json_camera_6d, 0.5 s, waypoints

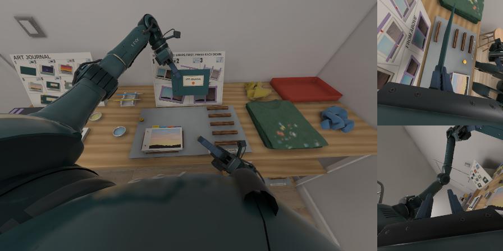R 49 54 423, -77 -61 -19, -17 -9 98, 36. L -51 -241 599, 50 66 56, 6 62 -78, 2. Base. Head 22 50. Camera 537, 0 -64 -77
{"right": {"position": [0.049, 0.054, 0.423], "rotation": [0.616, -0.788, 0.029, -0.168, -0.095, 0.981], "gripper": 0.036}, "left": {"position": [-0.051, -0.241, 0.599], "rotation": [0.863, -0.422, -0.276, 0.055, 0.624, -0.779], "gripper": 0.002}, "base": [0.000, 0.000, 0.000], "head": [0.385, 0.872]}

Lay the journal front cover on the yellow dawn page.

{"right": {"position": [0.049, 0.054, 0.423], "rotation": [0.616, -0.787, 0.029, -0.168, -0.095, 0.981], "gripper": 0.036}, "left": {"position": [-0.117, -0.207, 0.526], "rotation": [0.843, -0.507, -0.180, 0.085, 0.456, -0.886], "gripper": 0.000}, "base": [0.000, 0.000, 0.000], "head": [0.384, 0.871]}
